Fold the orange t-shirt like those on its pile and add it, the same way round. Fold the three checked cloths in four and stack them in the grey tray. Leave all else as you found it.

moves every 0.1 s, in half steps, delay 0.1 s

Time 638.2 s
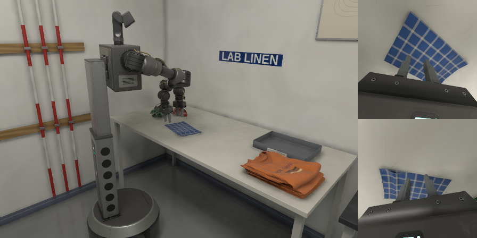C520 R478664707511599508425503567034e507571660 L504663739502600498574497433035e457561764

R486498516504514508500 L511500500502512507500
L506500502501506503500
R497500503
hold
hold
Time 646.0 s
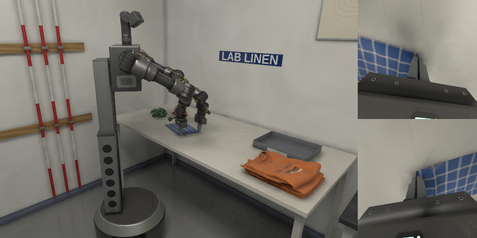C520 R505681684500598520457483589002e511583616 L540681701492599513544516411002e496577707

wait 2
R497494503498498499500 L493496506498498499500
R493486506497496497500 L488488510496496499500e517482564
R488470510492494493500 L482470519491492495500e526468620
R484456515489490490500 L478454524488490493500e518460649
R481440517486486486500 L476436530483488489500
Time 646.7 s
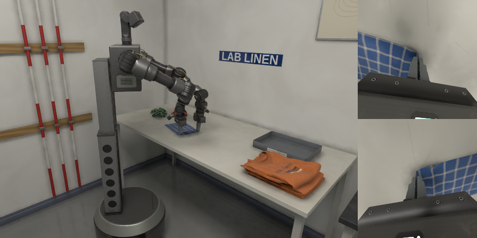C520 R503676685503599516453488587002e511580620 L538677704494599509548511413002e500572725

R482430515482484485500 L470426529481484489500
R487426506484482486500e504442559 L472422524481482489500
R493424502486480486500 L476420519484480492500
R501422492490476492500 L481422512489476496500
R505420487493472495500 L484420509494472498500
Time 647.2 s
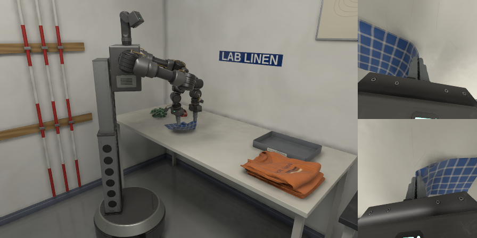C520 R500659687512599506439503580002e513567631 L532659710503600496560495420002e498561756

R512418479496470499500e527418491 L485420507497470501500e496446539
R513416475497470501500e529406485 L483416505497468501500e499442532
R519414473497470501500e527400478 L482416504497468501500e501442526
R520416469497470501500e525400473 L482416502497470501500e498442523
R524416470498468499500e521402467 L485416501497470501500e501436515
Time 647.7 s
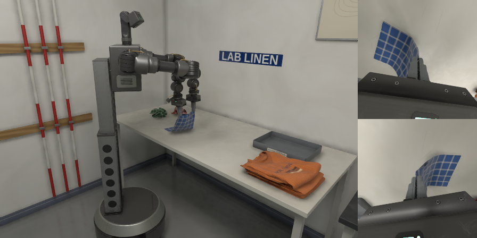C520 R504639681512599507422505562003e520547627 L529639711504600494578493438002e498549764

R524416468497468501500 L488416498497470501500e500428513
R524418468497468501500 L489418494498468499500e499424508
R526418469496470499500 L491418490498468499500e499416502
R527418472496468499500 L489418490497466501500e497410497
R529422474496466499500 L489422490497466501500e495414492
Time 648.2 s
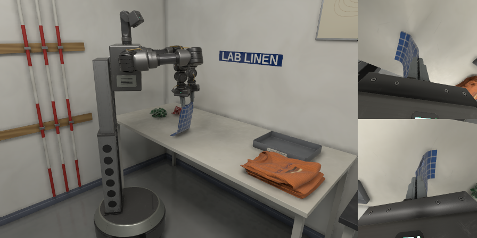C520 R509621675511599507410506543003e522531619 L526621710506600494590492458002e497534766

R530422475498466499500e494420457 L488424487498466499500
R533420474498466499500e489410460 L488420485498466499500e490432492
R533422474498466499500 L489422483498466499500e490428488
R535424474496466499500 L490422481496466499500
R539424474496466499500 L489424477496466499500e487434484
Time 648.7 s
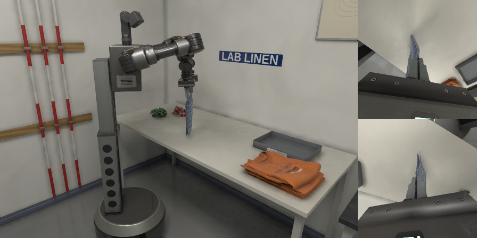C520 R516603669509599508402507516003e521512609 L524603707509599494598490485002e495516764

R541426475496466499500 L489426477498468499500e485432482
R539434476498470499500 L491432478498470499500e485434477
R533442480498474499500 L492442480497474501500e487450483
R524458486498480499500 L495458485497480501500
R516472491498486499500 L497474490498486499500
